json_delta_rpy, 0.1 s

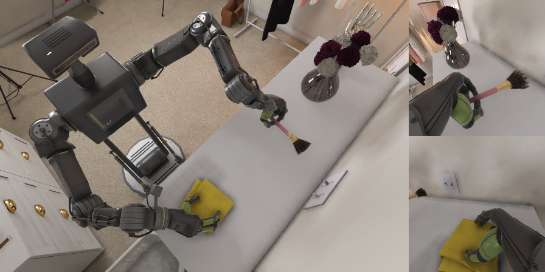R 631 1 26, 3 72 -69, 99 9 13, 67, tips 16 6 124, 24 88 125, 6 87 125, -10 40 66, -21 39 59. L 614 361 77, 44 -8 -89, -18 -98 0, 1, tips 17 -35 105, 19 -56 108, 6 -45 63, -10 -43 56, -22 -41 51. Camera 699 -44 723, -32 28 -90, 71 70 -3

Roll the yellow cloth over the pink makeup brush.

{"right": {"grip": 0.71}, "left": {"grip": 0.00}}
